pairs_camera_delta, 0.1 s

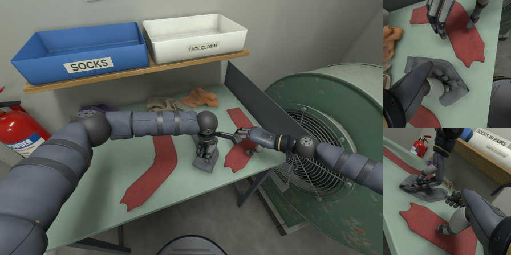R 209 76 654, -39 39 84, -73 -68 -2, 62, tips 15 8 124, 21 85 125, 4 85 125, -12 86 122, -28 88 109. L 64 127 645, -19 88 44, -41 33 -85, 0, tips 17 -40 125, 22 -55 127, 4 -48 126, -12 -46 122, -28 -49 109. Base. Head 0 49. Camera 1399, 0 -66 -75

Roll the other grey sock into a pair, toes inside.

R: position x=+0 y=+0 z=+0 grip=-1 thumb thumb_x=+0 thumb_y=-1 thumb_z=+0 ring ring_x=+0 ring_y=+1 ring_z=+0 little little_x=+0 little_y=+0 little_z=+0 | L: position x=+0 y=+0 z=+0 rotation rx=-0.2 ry=+0.0 rz=+0.3 grip=+1 thumb thumb_x=+3 thumb_y=-40 thumb_z=-22 index index_x=-3 index_y=+25 index_z=-12 middle middle_x=+1 middle_y=+12 middle_z=-7 little little_x=+0 little_y=+0 little_z=+0 | base forward=+0 left=+0 turn_left=+0.0 | head pan=+0.1 tilt=-0.2
